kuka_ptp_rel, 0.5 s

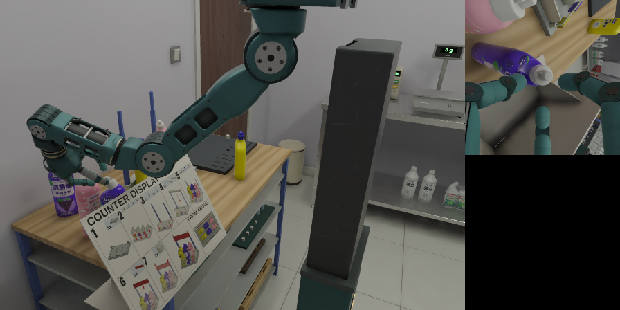R joints -24 40 73 -22 -101 147, 548 75 245, -17 -69 -70, -69 -43 59, 43, tips 0 -30 152, 25 15 152, -26 15 153. Torso joints 833. Base. Camera -188 693 718, 41 -82 -41, -89 -46 2

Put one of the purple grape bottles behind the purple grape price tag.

PTP_REL {A1 1.87, A2 -1.85, A3 -0.25, A4 -0.07, A5 1.84, A6 0.86}
GRIP(42.4)
